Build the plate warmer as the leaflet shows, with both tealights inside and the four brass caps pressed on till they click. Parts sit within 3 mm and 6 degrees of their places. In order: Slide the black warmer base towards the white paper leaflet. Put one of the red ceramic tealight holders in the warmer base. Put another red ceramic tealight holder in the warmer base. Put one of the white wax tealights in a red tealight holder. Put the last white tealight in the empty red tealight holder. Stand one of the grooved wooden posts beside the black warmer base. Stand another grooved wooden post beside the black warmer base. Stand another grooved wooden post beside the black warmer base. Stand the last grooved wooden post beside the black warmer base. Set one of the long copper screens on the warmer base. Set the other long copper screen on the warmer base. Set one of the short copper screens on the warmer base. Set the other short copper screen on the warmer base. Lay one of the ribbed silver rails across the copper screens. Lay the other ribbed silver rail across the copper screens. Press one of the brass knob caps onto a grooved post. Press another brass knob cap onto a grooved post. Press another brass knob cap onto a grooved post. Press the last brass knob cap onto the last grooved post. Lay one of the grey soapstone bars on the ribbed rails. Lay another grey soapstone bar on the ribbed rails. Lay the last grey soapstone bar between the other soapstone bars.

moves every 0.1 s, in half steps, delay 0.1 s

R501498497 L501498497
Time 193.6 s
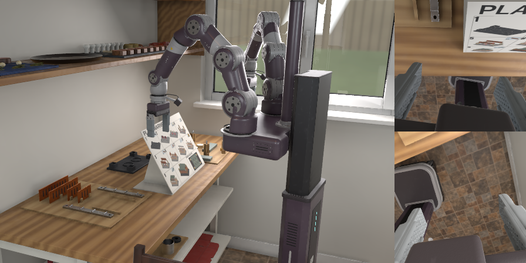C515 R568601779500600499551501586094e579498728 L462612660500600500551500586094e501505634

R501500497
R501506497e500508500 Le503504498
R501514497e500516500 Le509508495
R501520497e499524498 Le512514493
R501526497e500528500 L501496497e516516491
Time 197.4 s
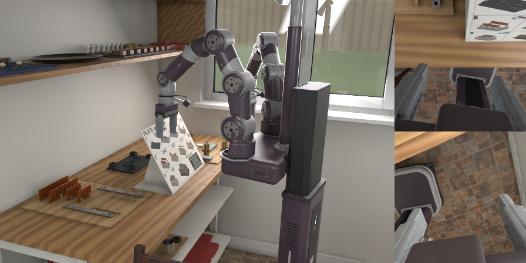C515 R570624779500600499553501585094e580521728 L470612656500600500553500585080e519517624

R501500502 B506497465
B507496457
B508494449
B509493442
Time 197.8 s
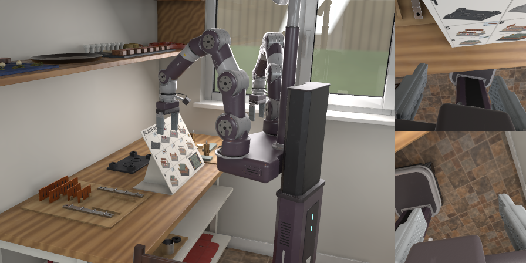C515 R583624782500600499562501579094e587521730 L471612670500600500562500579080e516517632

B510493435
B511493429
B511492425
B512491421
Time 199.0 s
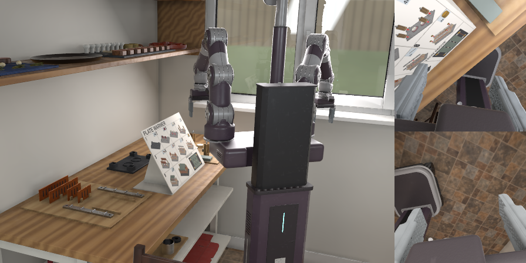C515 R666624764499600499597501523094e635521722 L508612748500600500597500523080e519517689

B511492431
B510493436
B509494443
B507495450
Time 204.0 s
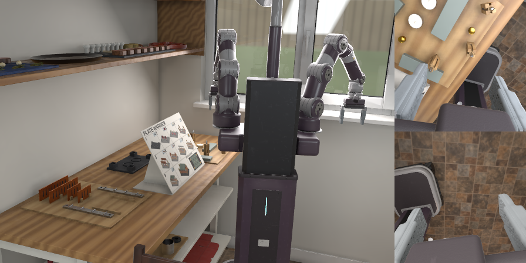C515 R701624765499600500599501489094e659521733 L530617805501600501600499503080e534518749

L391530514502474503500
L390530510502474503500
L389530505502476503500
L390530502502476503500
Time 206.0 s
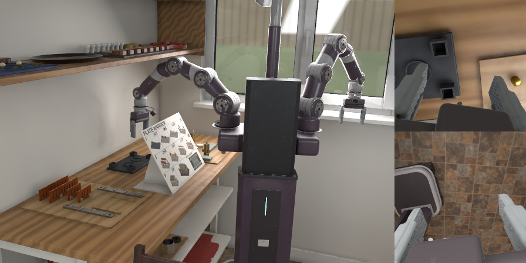C515 R700624765499600500599501489094e659521733 L423649783496600504562500579080e477552754

L416530428501474504500
L420530425500476503500
L428534426500478503500
L434536432501478504500
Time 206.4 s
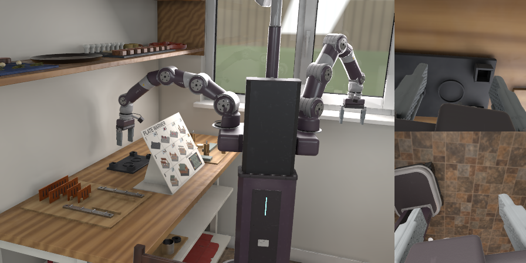C515 R700624765499600500599501489094e659521733 L406656768494600503547500588080e467563747

L453532450501484504500
L473528467500490503500
L488516484
L496504495
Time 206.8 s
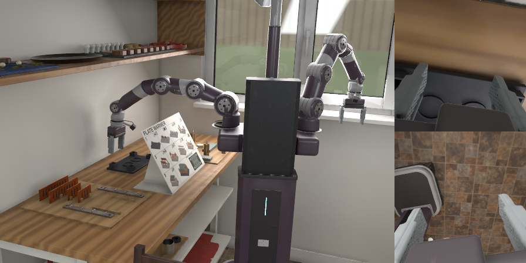C515 R700623765499600500599501489094e659521733 L397663759493600503538500593080e461574741

hold
hold
hold
hold
L504496502
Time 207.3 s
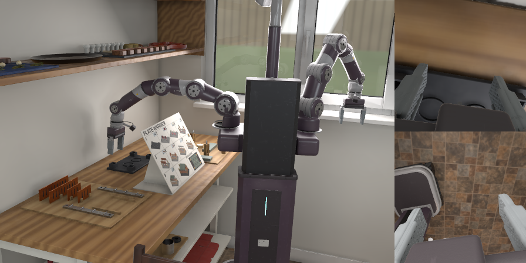C515 R700624765499600500599501489094e659521733 L397663759492600502538501593080e461575741

hold
hold
hold
L504514502500500497500
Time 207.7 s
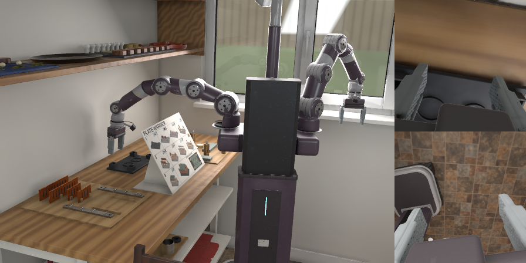C515 R700624765499600500599501489094e659521733 L397663759492600502538501593080e461575741

L505532504500502497500
L505548504500502497500
L502552503
L503546500
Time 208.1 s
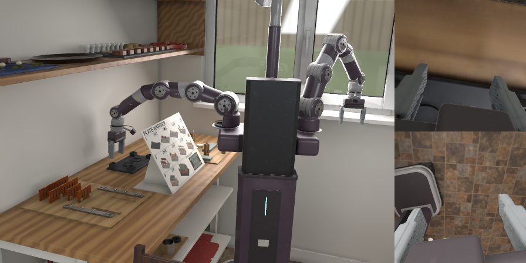C515 R700624765499600500599501489094e659521733 L398669760494600503538500592080e460580742

L504532499
L509514496
L517502492
L523496491
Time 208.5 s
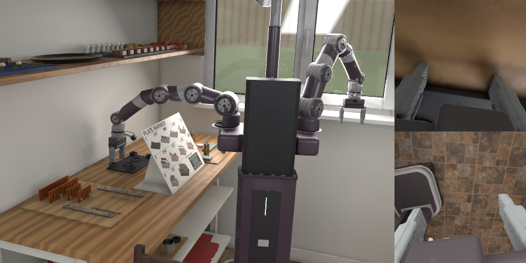C515 R700623765499600500599501489094e659521733 L399677760495600503538500592080e459585742

L530496487
L541498482
L550498480
L555498477
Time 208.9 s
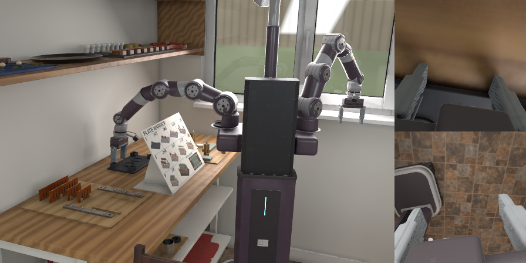C515 R700623765499600499599500489094e659521733 L401677759491600504538500593080e461579741

L558500477
L555500477
L549500479
L538502484
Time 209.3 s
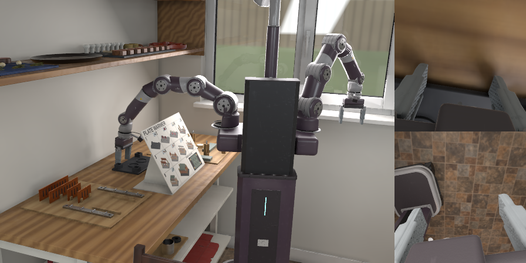C515 R700623765499600499599501489094e659521734 L406676757490599504538500592080e463573740

hold
L518504494
L508504497
hold
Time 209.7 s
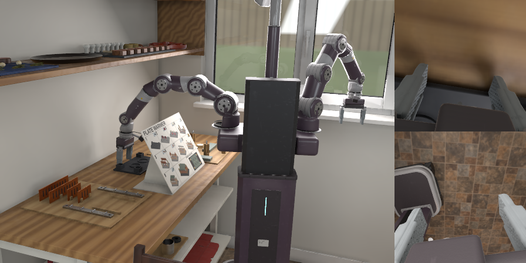C515 R700624765499600500599501489094e659521734 L408676756492600503538500592080e463572740

L506504498
hold
hold
L506482498
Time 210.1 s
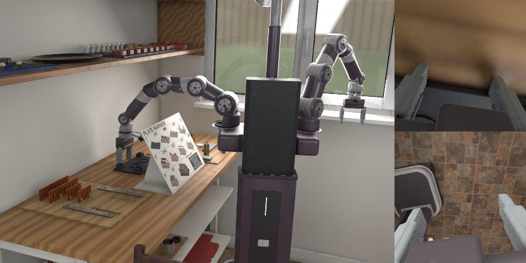C515 R700624765499600500599501489094e659521733 L408676756493600503538500592080e462573740

L508460501
L519440516
L532436533499500498500
L550448557
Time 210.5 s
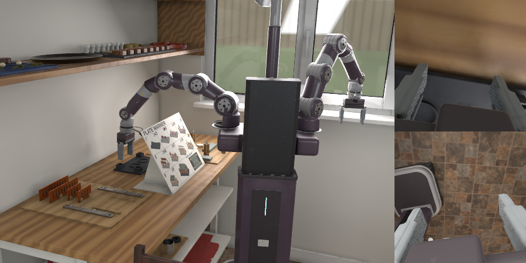C515 R700623765499600500599501489094e659521733 L411668758494600503538500592080e464568741

L563462578500500497496
L572474586
L576482588499498496494
L577486590
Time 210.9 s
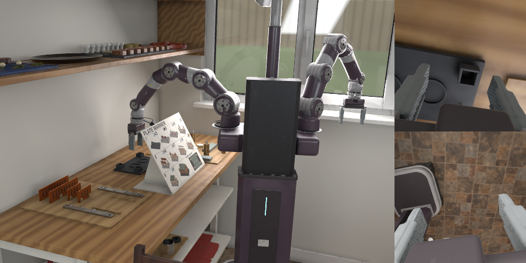C515 R700624765499600500599501489094e659521733 L424661774495600502538500593073e472558749

L577488590
L577488590500500497500
L577488590500500497495
L577488590500498497500
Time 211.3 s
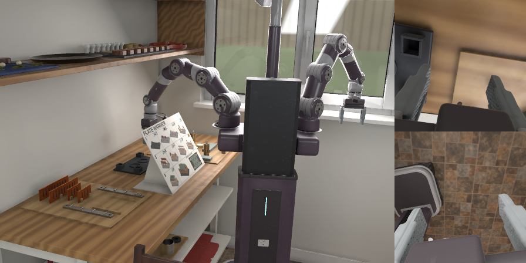C515 R701624765499600499599501489094e659521733 L440659793496600501537500593068e480554760

L577488590500498497497
L577490590
L577490590502500496500
L576488588
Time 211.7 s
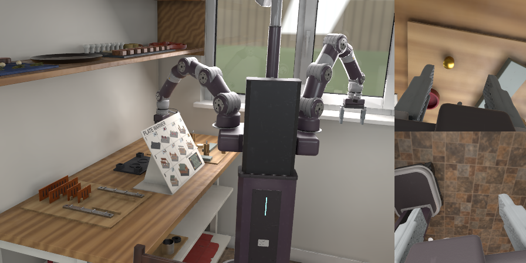C515 R701624765499600499599501489094e659521733 L455657812497600500536501593065e490554771

L577488590
L577490590500498497500
L577490590
L572494586
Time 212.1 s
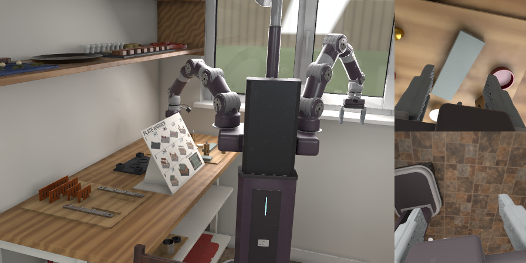C515 R701624765499600500599501489094e659521733 L471655830499600500535500594065e498557780

L567500580
L551508559500500497500
L533514538
L515512516
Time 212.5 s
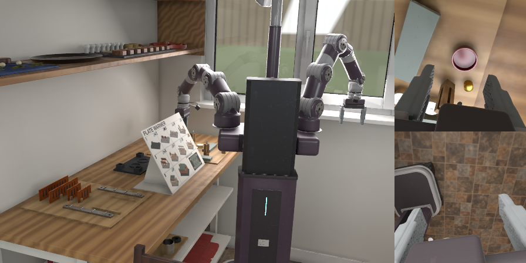C515 R701624765499600499599501489094e659521733 L483655844500600499535501594065e506564789

hold
hold
hold
hold
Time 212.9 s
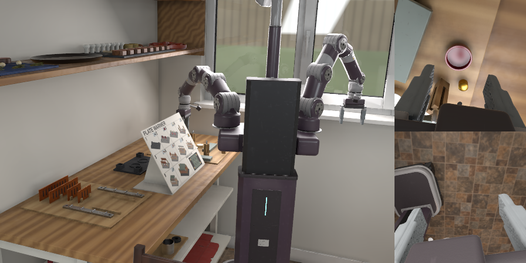C515 R701624765499600500599501489094e659521733 L484657846500600500535500594065e507567790

hold
hold
L499498498
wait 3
L499514496
L498532494
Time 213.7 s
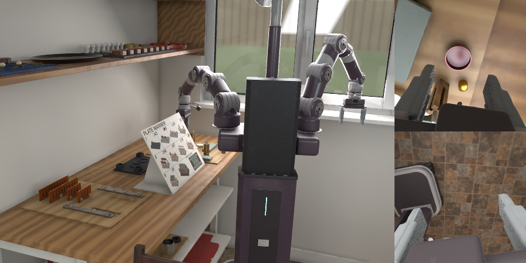C515 R701624765499600500599501489094e659521733 L484657846500600500535500594065e507567790

L498546494501498502500
L499550496
L501552494
L500548497
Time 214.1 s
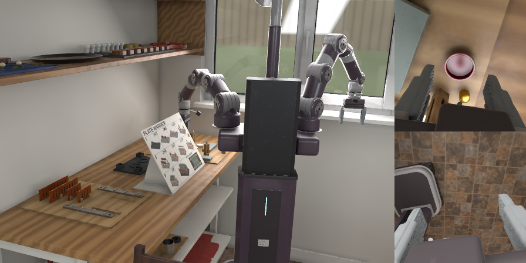C515 R701624765499600500599501489094e659521733 L484666846500600500534500594065e506572791

L499538498
L499526498
L500512497
hold
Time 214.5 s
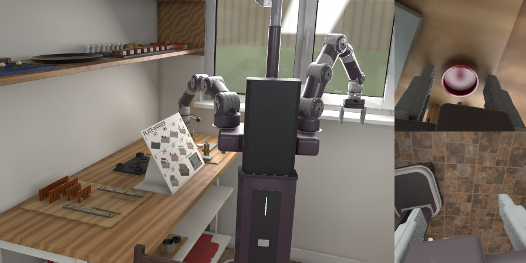C515 R701624765499600500599501489094e659521733 L484675846500600500534500594065e505578793

hold
L500498500
hold
L499498498500500500473
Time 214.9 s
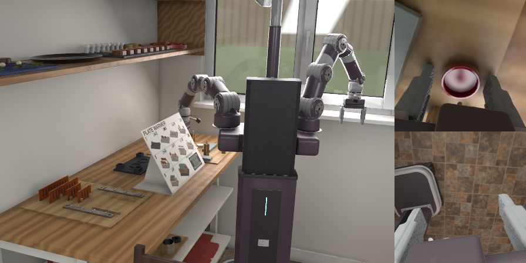C515 R701624765499600500599501489094e659521733 L484675846500600500534500594065e505578793

hold
hold
hold
hold
hold
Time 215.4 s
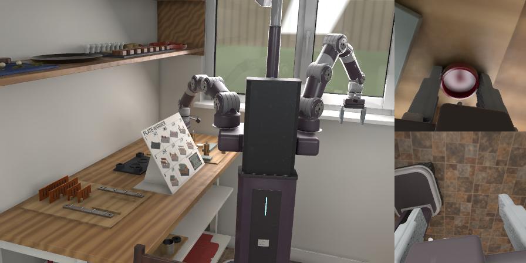C515 R701624765499600500599501489094e659521733 L484675846500600500534500594046e505579793

L499484496
L494470492
L479460476
L462462456
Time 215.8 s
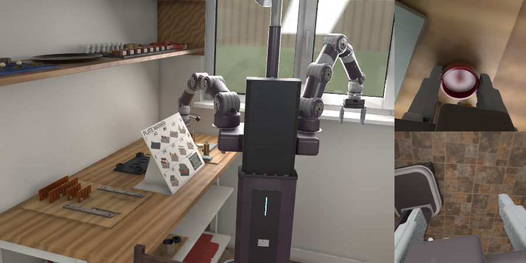C515 R701624765499600499599501489094e659521733 L483672845500600500534500594046e505576792

L445470436
L435480419
L432488411
L430494410
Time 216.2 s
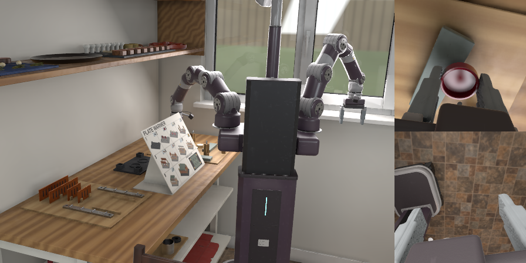C515 R701624765499600499599501489094e659521733 L473667833500600501534499594046e499566785

L432496408
L435498406
L438498404
L440498403
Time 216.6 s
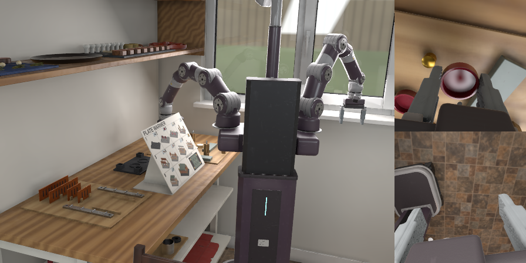C515 R701624765499600500599501489094e659521733 L457666812500600501534499594046e490560775

L442496401498502501500
L443498400
L445498399
L448498397
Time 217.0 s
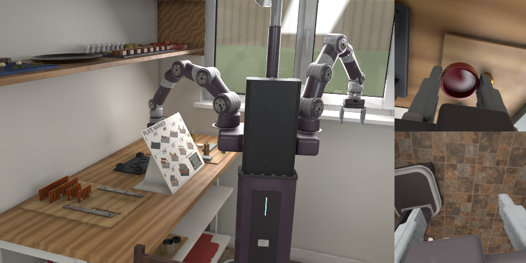C515 R701624765499600500599501489094e659521733 L445666792500600501535499594046e482557764

L451498397
L452498396
L454498395
L458498394
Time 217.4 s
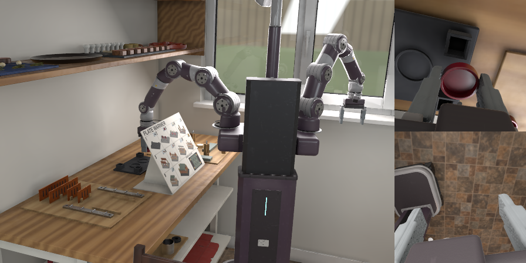C515 R700624765499600500599501489094e659521733 L435666771500600501535499594046e476556752

L460500393
L463502393499500498500
L468510399
L472518411
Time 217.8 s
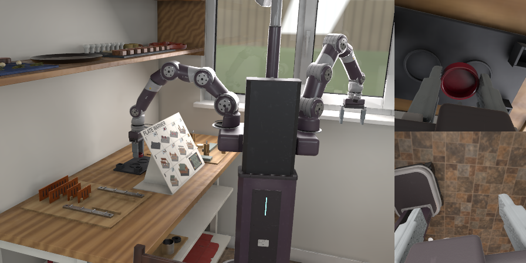C515 R700624765499600500599501489094e659521733 L427666749501600501535499594046e470556738

L482526439
L489526466
L498518487
hold
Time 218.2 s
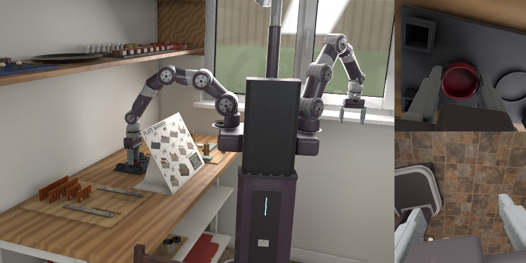C515 R700623765499600500599501489094e659521733 L423671737501600501535499594046e467561731

hold
hold
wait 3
L501498502
hold
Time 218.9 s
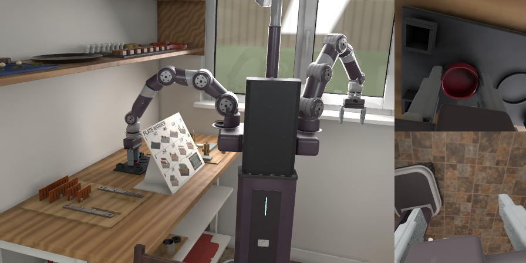C515 R700624765499600500599501489094e659521733 L423672738500600501535499594046e466561731

hold
hold
L504500499498500501500
L507502500
L510502500498500501500
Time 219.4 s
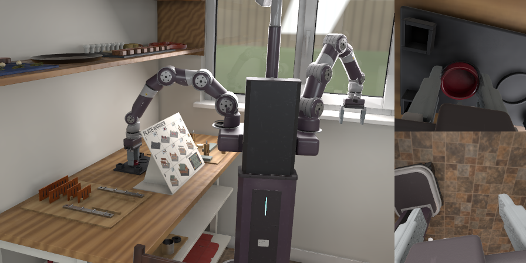C515 R700624765499600500599501489094e659521733 L423672738500600500535499594046e467561731

L510504500
L507508500
L503510498
L502508499
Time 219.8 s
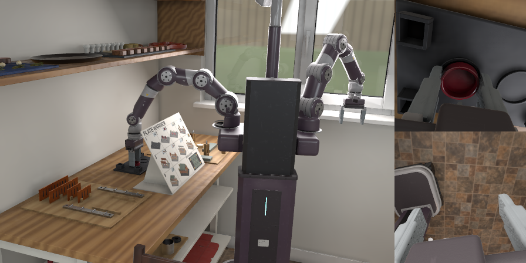C515 R700624765499600500599501489094e659521733 L425673738500600499535501594046e467561731

L502506499
hold
hold
L500500500500500500500
hold
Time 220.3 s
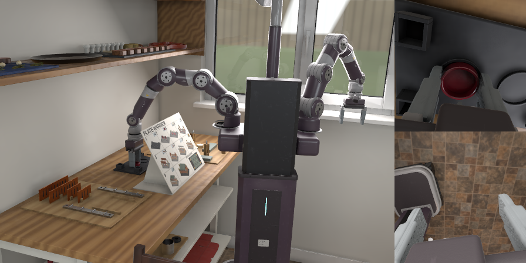C515 R701624765499600500599501489094e659521733 L425674738500600500535500594046e466562731

hold
hold
L500500500500500500511
hold
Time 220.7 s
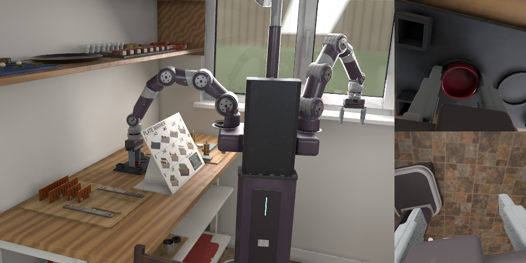C515 R700624765499600500599501489094e659521733 L425674738500600500535500594046e467562731

hold
hold
hold
L503484500498500501500
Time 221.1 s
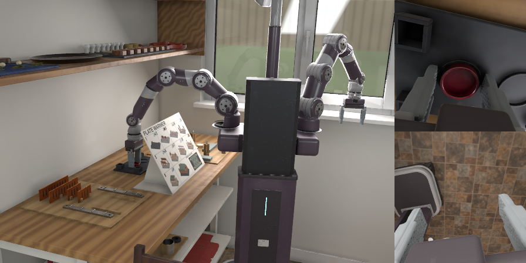C515 R700623765499600500599501489094e659521733 L424674738500600500535500594057e466562731

L504472502
L504466519498496501500
L505468544500488500500
L509470573500482500500
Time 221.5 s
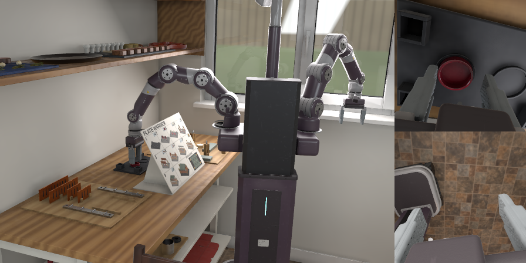C515 R700624765499600500599501489094e659521733 L425670739499600499534501594057e468559732

L518476594502478499503
L529482603502476499500
L539484603503474500500
L552486596501474502500
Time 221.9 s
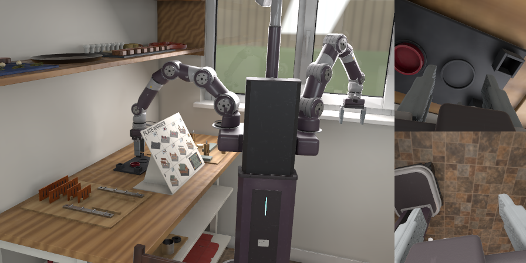C515 R700624765499600500599501489094e659521733 L429665760500600499518501598060e472556743

L563488588502474499504
L576488578502474499500
L587488567503474500500
L596488556503474500500
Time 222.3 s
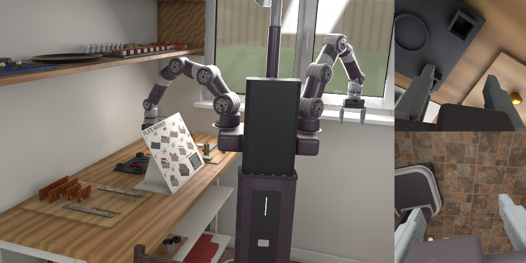C515 R700624765499600500599501489094e659521733 L441663776500600499501501600064e479552754

L602490544502474499500
L601494532502474499500
L596500521502476499500
L571508512502482499500
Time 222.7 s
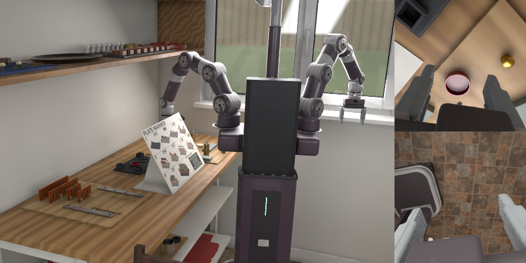C515 R701624765499600499599501489094e659521733 L464661787499600499480501598064e491546760

L545514504500490497500
L523510501
L507504500502498499500
hold
